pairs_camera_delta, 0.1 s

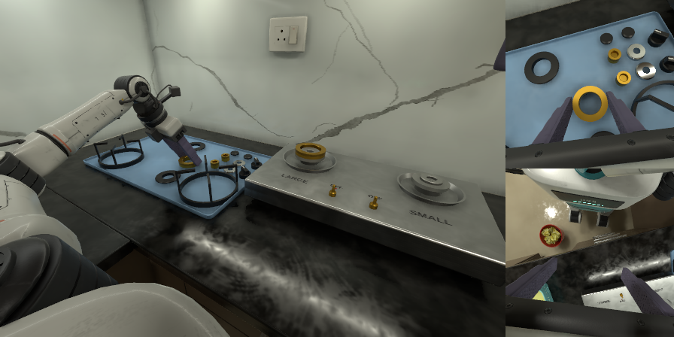R 173 -33 61, 0 88 48, -59 -39 71, 128. L -203 -34 729, 31 59 75, 78 30 -55, 67. Base. Head 54 29. Camera 353, 0 -88 -48

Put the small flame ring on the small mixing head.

R: position x=+0 y=+0 z=-1 | L: position x=+9 y=-37 z=-25 rotation rx=+0.0 ry=+0.4 rz=+0.2 grip=-10 | base forward=+0 left=+0 turn_left=+0.0 | head pan=-0.1 tilt=+0.0
